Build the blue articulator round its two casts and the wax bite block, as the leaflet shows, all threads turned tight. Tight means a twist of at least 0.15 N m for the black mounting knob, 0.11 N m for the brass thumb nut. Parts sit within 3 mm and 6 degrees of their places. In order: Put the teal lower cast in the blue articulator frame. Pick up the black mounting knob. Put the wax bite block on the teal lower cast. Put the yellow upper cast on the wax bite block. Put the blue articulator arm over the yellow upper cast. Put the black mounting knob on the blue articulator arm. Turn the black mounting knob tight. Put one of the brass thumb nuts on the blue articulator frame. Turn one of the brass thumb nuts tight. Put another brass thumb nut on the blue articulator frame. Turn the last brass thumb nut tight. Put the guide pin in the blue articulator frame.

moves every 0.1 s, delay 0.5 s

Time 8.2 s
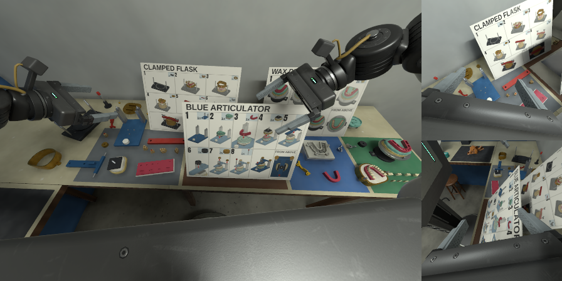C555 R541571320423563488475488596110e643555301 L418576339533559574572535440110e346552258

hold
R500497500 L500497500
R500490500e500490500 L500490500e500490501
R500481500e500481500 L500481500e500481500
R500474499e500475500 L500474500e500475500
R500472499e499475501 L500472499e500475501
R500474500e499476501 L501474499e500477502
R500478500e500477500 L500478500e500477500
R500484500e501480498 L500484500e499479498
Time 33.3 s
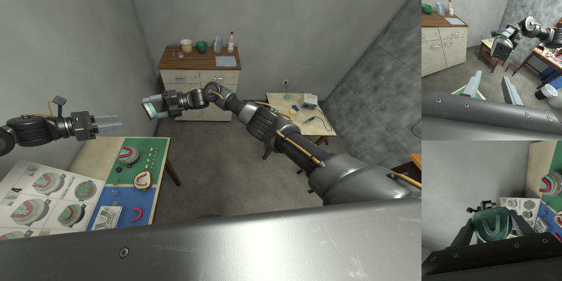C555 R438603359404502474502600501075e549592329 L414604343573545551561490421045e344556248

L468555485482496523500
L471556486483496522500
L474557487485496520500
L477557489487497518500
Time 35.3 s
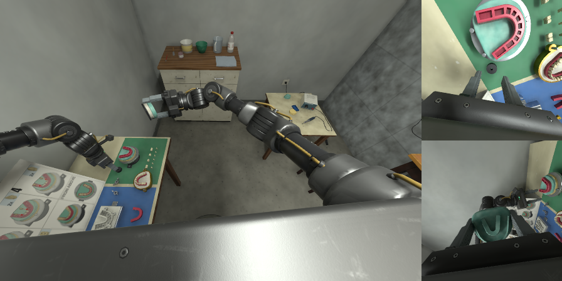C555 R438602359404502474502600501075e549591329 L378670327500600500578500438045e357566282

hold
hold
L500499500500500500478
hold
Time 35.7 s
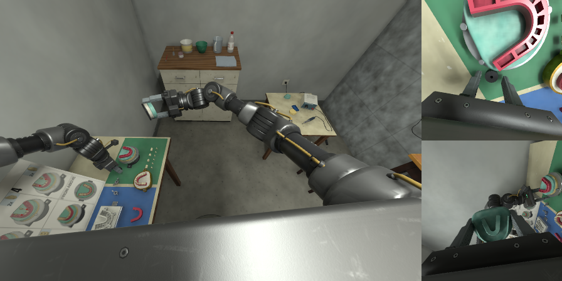C556 R438602359404502474502600501075e549592329 L379680327500600500579500439045e360572283

hold
hold
hold
hold
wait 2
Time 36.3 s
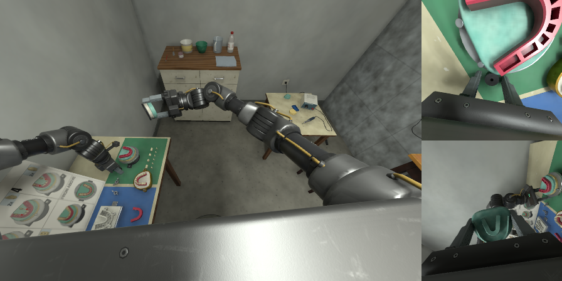C555 R438602359404502474502600501075e549592329 L378682327500600500580500439045e360573284

L501500500500500500494
hold
hold
hold
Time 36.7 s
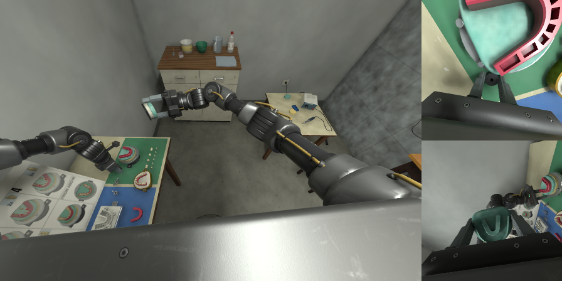C555 R438602359404502474502600501075e549592329 L378682327500600500580500439028e360573284

R514500504499501495500 L500486500
R529501508498502488500 L500471499500499500500
R546502512497503481500 L501457494502493501500
R555502513497503477500 L503453488503487502500
R560502514497504475500 L502453484505483502500
R560502515497505475500 L501457485505481502500
R560503516497506475500 L500459487505481501500
R560502516497507475500 L501460491505481501500
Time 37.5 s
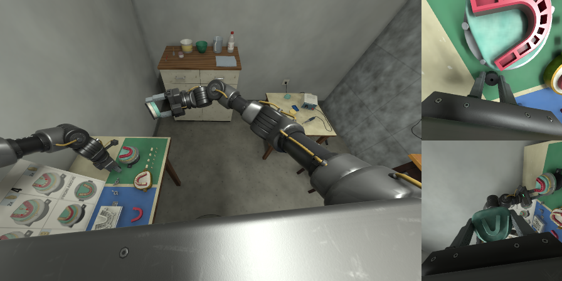C556 R444603360404509475509600499075e555591330 L379677327500600500580500440028e359570282

R562502517498508475500 L503459494506481501500e493481486
R563502517499509475500e528455505 L504459496506481501500
R564502517500510475500e528449503 L504458499506481500500
R563501516500511476500e526446500 L504459501506481500500e500478496
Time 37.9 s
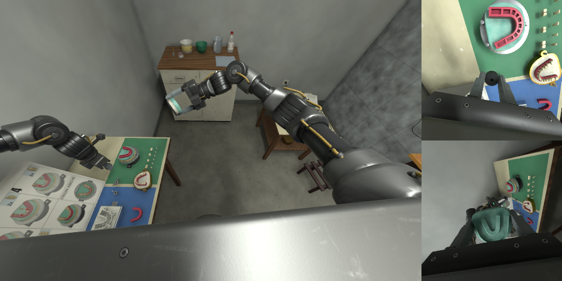C555 R466604366410539480541591493075e571582334 L379659322497600506591506458028e351562273

R562500516501512476500e521448497 L504459504506481500500e501474502
R563500517502512477500e516448495 L504459506506481499500e504470504
R563500517503512477500e511451494 L505459508506482499500e504469503
R565500518503513477500e508456493 L505458510507482499500e505467503
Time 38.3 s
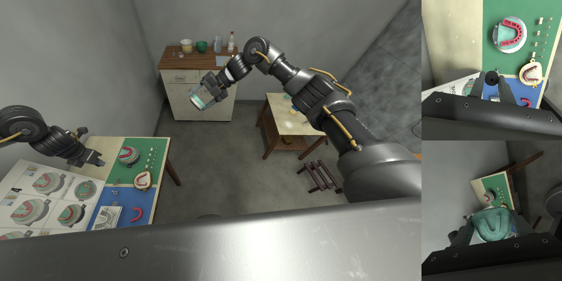C556 R490605372426566488568572485075e583567337 L380643319493599513598509484028e349554266

R564499517504514478500e504462493 L506459511507482499500e507466504
R564497517506514478500e502465492 L505460512507482498500e509464505
R563498517507514478500e500470492 L505463513507483498500e510464504
R563497518508514479500e498472493 L504467513506486498500e511466503
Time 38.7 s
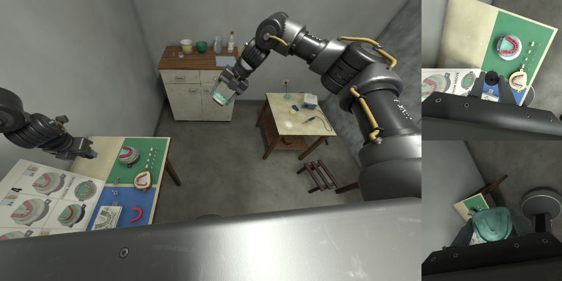C555 R515606379450587499584547473075e592547336 L381626320489597520599509511028e348545265

R562497517508513480500e498480495 L503479508504491499500e508478502
R559496516509512481500e499488496 Le503490501
R548497513508510484500e500495498
R533498509506508489500e499498500
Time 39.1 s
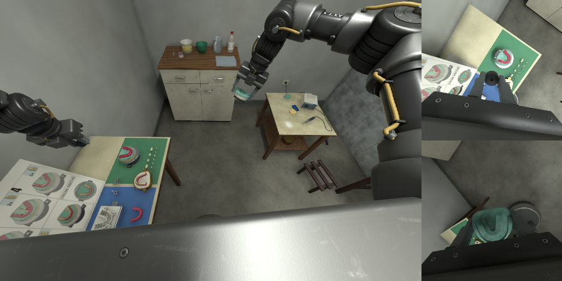C555 R541606386480597510588523459075e595531333 L383610325485595526593504536028e351531267

R518499505503504494500
R506499502
hold
hold
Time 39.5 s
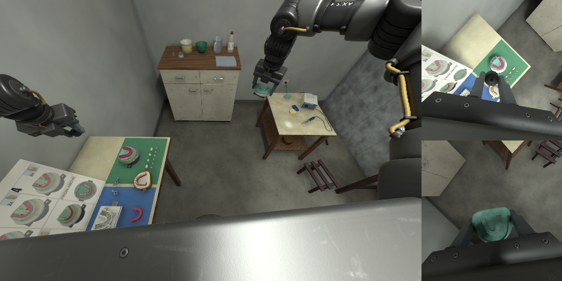C555 R566605393510597522583504444075e595523330 L385600328483594530587500549028e354522267

hold
hold
hold
R499500499
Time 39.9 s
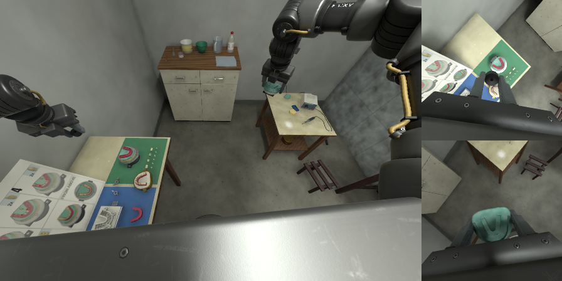C555 R576604395521594526579499438075e595522330 L385601328483594530587500549028e354522267

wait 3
B498500502
B493500508
B485500517
B477499526
R498496496501500499500 B468499535
L498498494 B461499543
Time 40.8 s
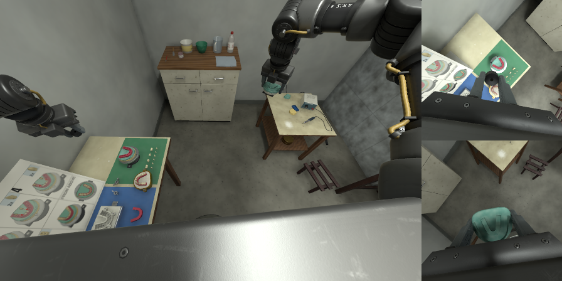C555 R575604395521594526579499439075e595522330 L385601328483594530587500549028e354522267

B454498550
R499498498 B448497558
L500499498 B442497564
B437496568
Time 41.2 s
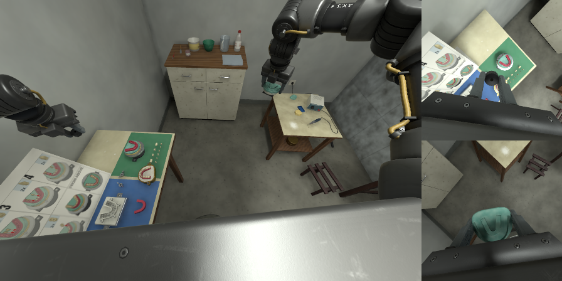C556 R575605395521594525579499438075e596522329 L384601328483594529587501549028e354522270

B433496573
B429495577
R500498498 B427495580
B426494581
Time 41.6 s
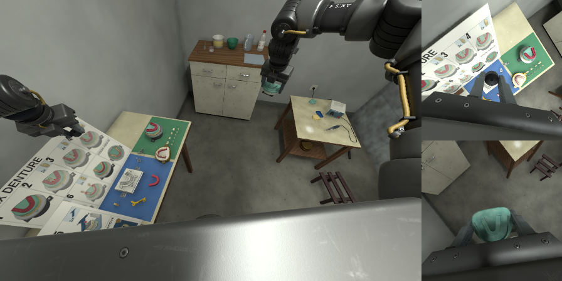C556 R575605395522594526579499438075e597522331 L384601328483594530587500549028e355522273

B426494580
B425494580
B428495577
B430495576
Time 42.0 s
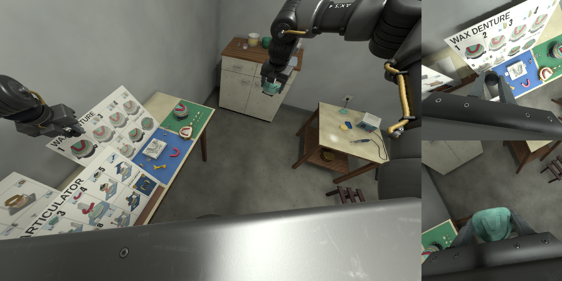C556 R575604395522594526579499438075e598522331 L384601328483594530587500549028e356522275

B434495572
R502501501 B437495569
B443496561
B448497555
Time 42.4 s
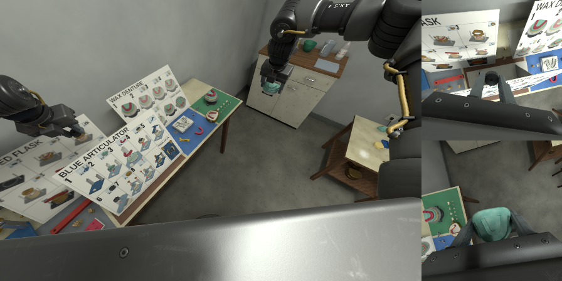C556 R575604395522594526579499438075e597522332 L384601328483594530587500548028e356522275

B454497547
R503501502 B461498542
L502500502 B469498533
B477499523
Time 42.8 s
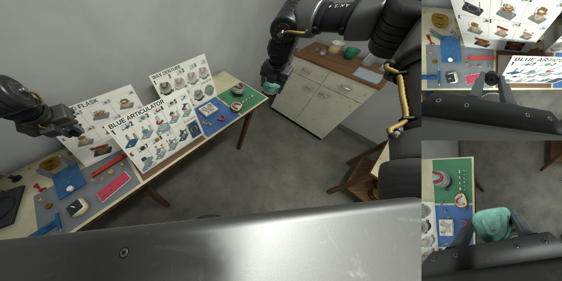C555 R575604395522594526579499438075e597522332 L384601328483594530587500548028e355522274

R501502502 B485499515
R503502501 L502501504 B494499507
B500499507
R502501503 B503499513
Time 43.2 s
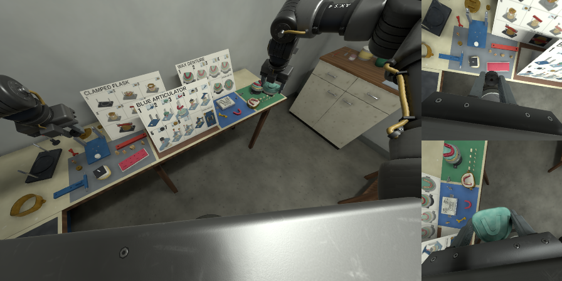C555 R575604396522594526579499438075e595522332 L384601328483594530587500548028e354522271

B505499523
R497498500 L497500498 B507499532
B509499540
R497498499 B511500548
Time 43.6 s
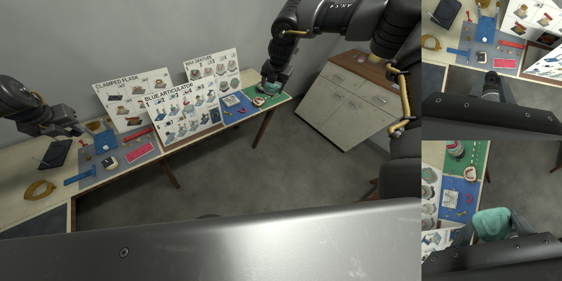C555 R576604395522594526579499438075e595522331 L385601328483594530587500548028e354522268

R498500500 L499500500 B512500555
B514500562
B516500568
R499499500 L499500499 B517500575
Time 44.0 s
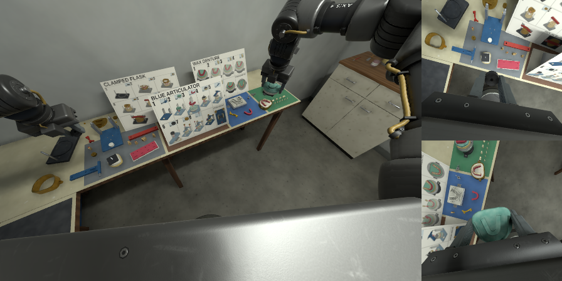C555 R575604395522594526579499439075e596522329 L384601328483594530587501549028e354522269

B518501581
B519501586
R498498499 B520501589
L499500499 B521501591
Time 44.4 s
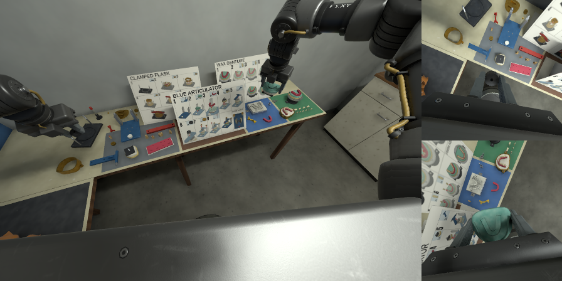C556 R575605395522594526579499438075e596522327 L384601328483594530587500549028e355522269

B521501592
B521502594
R499499499 B521502594
B521502592
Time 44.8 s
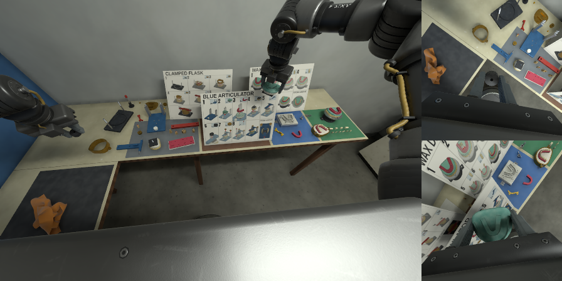C556 R575604395522594526579499438075e597522327 L384601328483594530587500549028e355522270

B520502587
B519502585
B518502580
B517501574
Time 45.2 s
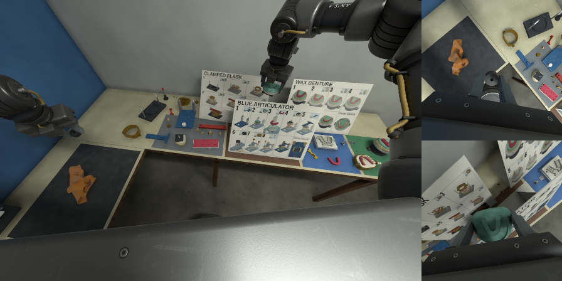C556 R575604395522594526579499438075e597522326 L384601328483594530587501549028e355522271

R501499499 B516501567
B514501560
R502499499 L501500500 B512501553
B511501545
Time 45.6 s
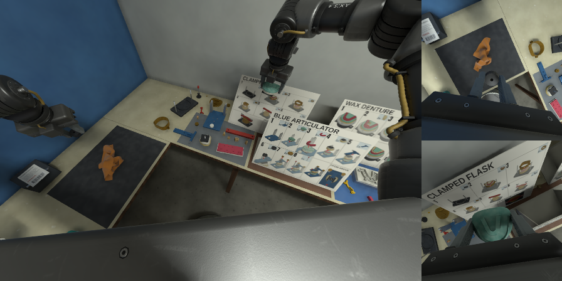C556 R575604395522594526579499438075e597522327 L384601328483594530587500549028e355522270

L502499499 B509501536
B506501527
R502499499 L502499500 B504500518
R503499498 L502499500 B503500508
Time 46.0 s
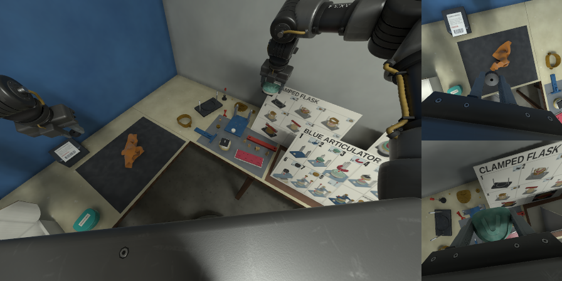C556 R575604395522594526579499438075e596522328 L384601328483594530587500548028e355522269

hold
hold
hold
hold
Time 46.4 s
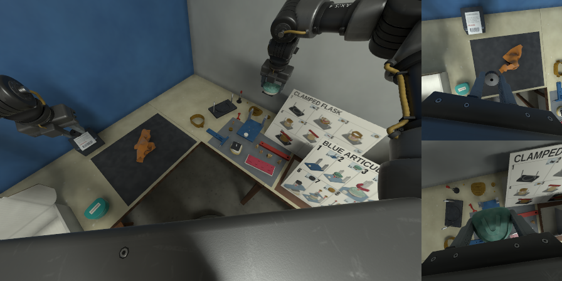C556 R575604395522594526579499438075e595522329 L385601328483594530587500549028e355522268

hold
R499512500
R499526500
R499542500
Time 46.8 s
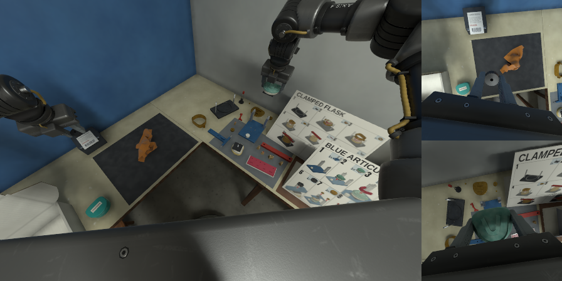C556 R575604395522594526579499438075e595522330 L385601328483594530587500549028e354522267

R498548501
R498554500
R497553500
R496554500
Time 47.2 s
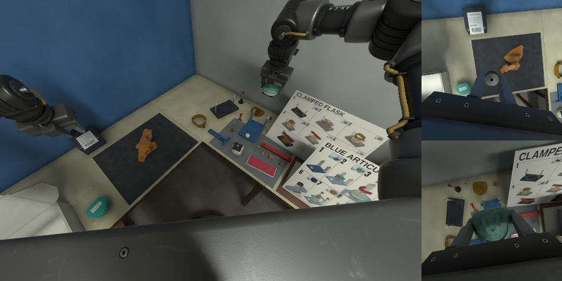C555 R575607395522594526579499438075e595523331 L385601328483594530587500549028e354522268

R496553501500499500500e494540505
R496554500
R497553500
R497553500
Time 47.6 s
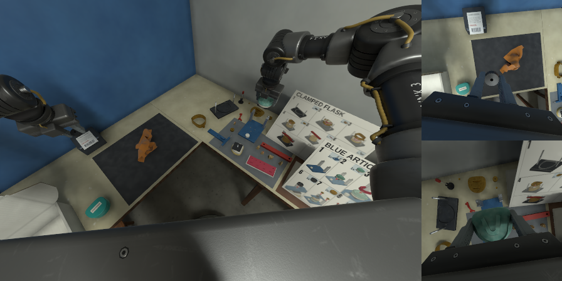C556 R575627395522594526579499438075e594535334 L385601328483594530587500549028e354522267

R498549501
R498540500 L499500499
R498528500
R499515500
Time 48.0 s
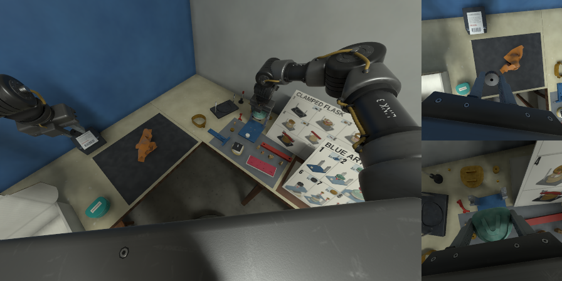C555 R573649396522594526579498439075e591550336 L385601328483594530587500549028e354522267

hold
hold
hold
hold
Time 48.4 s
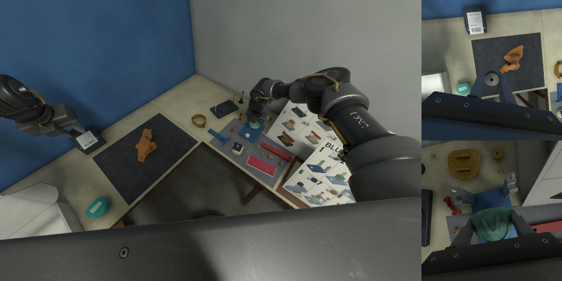C556 R572667396522594526579498439075e585565336 L385601328483594530587500548028e354522267

hold
R501498500
hold
hold
hold
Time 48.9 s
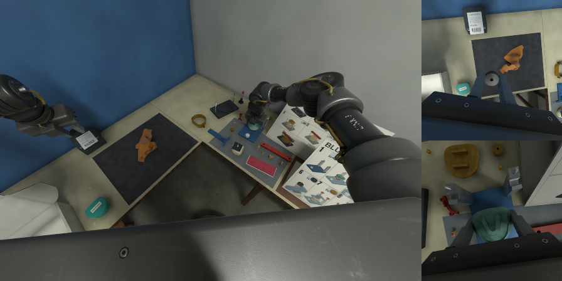C555 R572670396522594526579499439075e584568336 L384601328483594530587500549028e354522267

R499509499500500501500
R499517499e498517497
R500519499
R501513500
R500506500
hold
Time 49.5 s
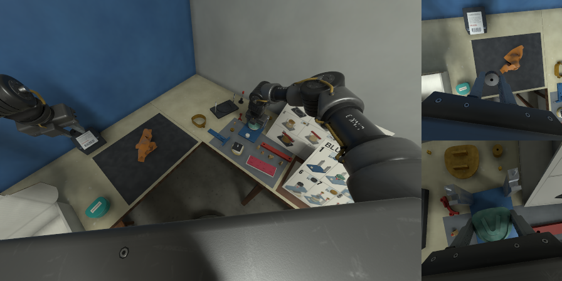C555 R573670396522594526579499439075e584568336 L384601328483594530587500549028e354522267

hold
hold
hold
R500500500500500500511
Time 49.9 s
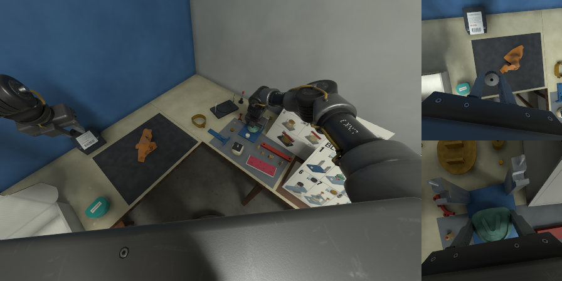C556 R572676396521594526579499439075e583574335 L384601328483594530587500549028e354522267

hold
hold
hold
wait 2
R499493498
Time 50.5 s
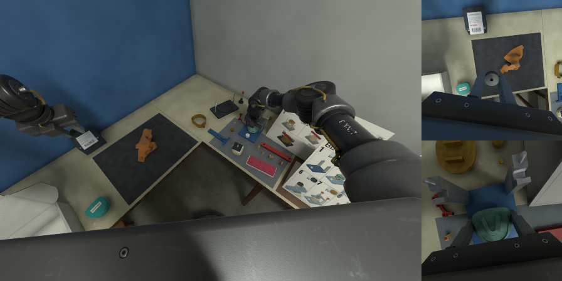C555 R572676396521594526579499439075e583574335 L384601328483594530587500549028e354522267

R496482494
R498468492
R505457490500499500500
R514450490500497500460
R520449490500496500460
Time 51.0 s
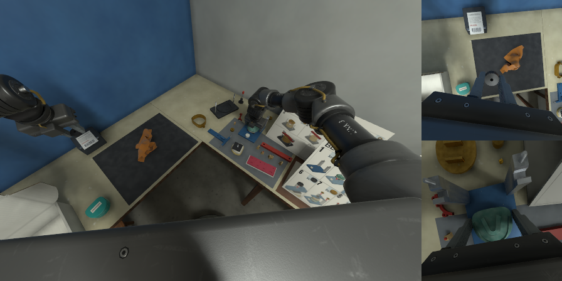C555 R572677396521594526579499439086e583574335 L385601328483594530587500549028e354522267

R523450491500496501460
R523451492499496501460
R524451492499496500500e529463487
R524451491499496500500
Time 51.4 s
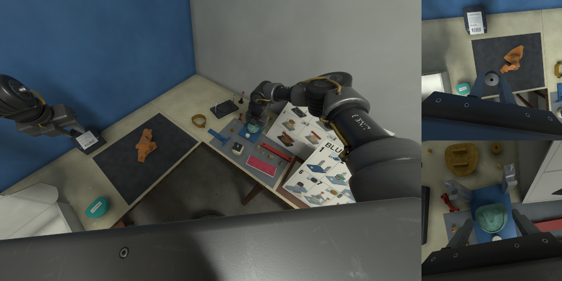C556 R572666393521594526580499440086e589566335 L385601328483594530587500549028e354522267

R524451491500497500500
R524451491500497500500
R524452492499496500500
R524453492499496500500
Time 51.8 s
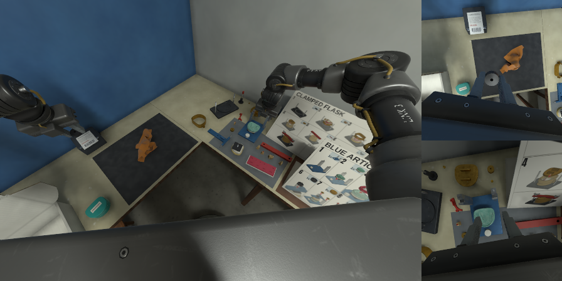C555 R580645390519594528583500444039e604551332 L384601328483594530587500549028e354522267

R521459493500497500500
R516468495500498500500
R510480497
R504491499499499500500
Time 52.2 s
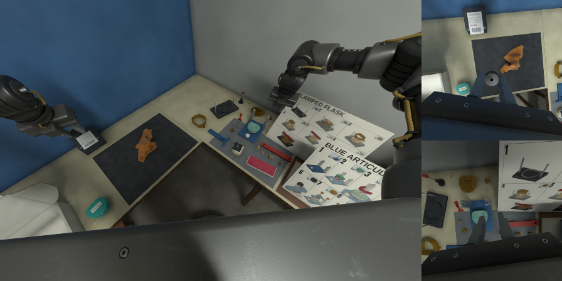C555 R590626386517594529586500448028e616538325 L385601328483594530587500549028e354522267

hold
hold
hold
hold
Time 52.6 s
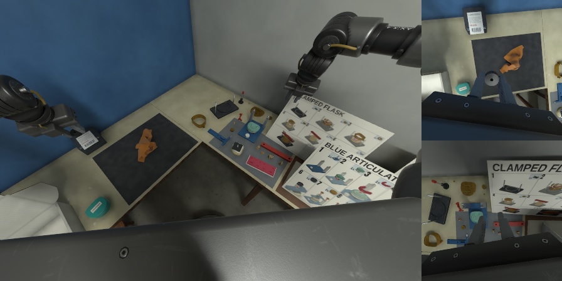C555 R598610383516594530588500453028e624530318 L384601328483594530587500549028e354522268

hold
R501500499 L501500500 B500500498
B499500490
B497500477
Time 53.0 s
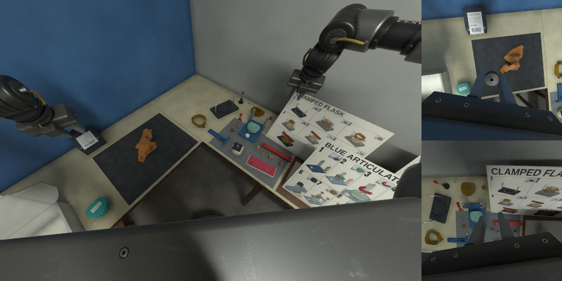C555 R599607383515594529588500453028e624529317 L385601328483594530587500549028e354522267

R502500499 L501499500 B495500463
L503498500 B494500451
B493500441
R502500499 B492500433
R502500499 L501500500 B491501427
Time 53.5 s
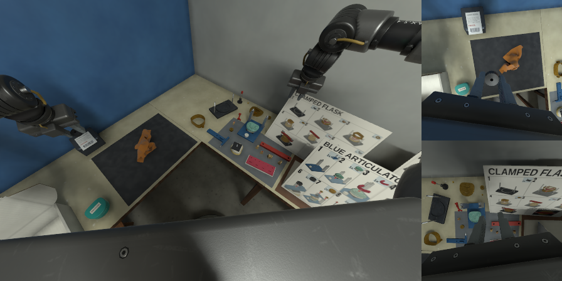C556 R599607383516594529588500453028e624529318 L385601328483594530587500549028e354522266

L500500500 B491501422
B490501419
B490501421
B490501421
